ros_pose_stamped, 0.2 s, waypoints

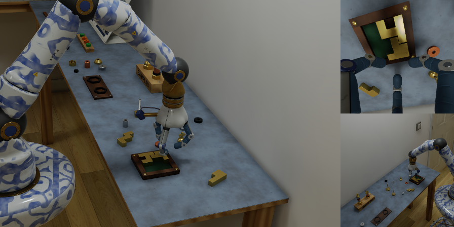R 506 114 48, 2 0 -100, 55 83 1, 40, tips 0 -32 133, 27 16 135, -17 11 133. Base. Camera 194 -1118 881, 21 85 -49, 98 -19 8
pose: {position: {x: 0.5055, y: 0.1135, z: 0.0484}, orientation: {x: 0.287, y: 0.958, z: 0.002, w: 0.008}}
gripper: {position: 0.0397}
thumb: {thumb_x: 0.0000, thumb_y: -0.0315, thumb_z: 0.1332}
index: {index_x: 0.0272, index_y: 0.0164, index_z: 0.1347}
middle: {middle_x: -0.0174, middle_y: 0.0105, middle_z: 0.1326}
base: {forward: 0.0000, left: 0.0000, turn_left: 0.000}

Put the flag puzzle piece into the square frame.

pose: {position: {x: 0.5400, y: 0.0868, z: 0.0541}, orientation: {x: 0.421, y: 0.907, z: 0.002, w: 0.007}}
gripper: {position: 0.0568}
thumb: {thumb_x: 0.0000, thumb_y: -0.0358, thumb_z: 0.1364}
index: {index_x: 0.0324, index_y: 0.0190, index_z: 0.1395}
middle: {middle_x: -0.0305, middle_y: 0.0181, middle_z: 0.1366}
base: {forward: -0.0002, left: 0.0000, turn_left: 0.000}
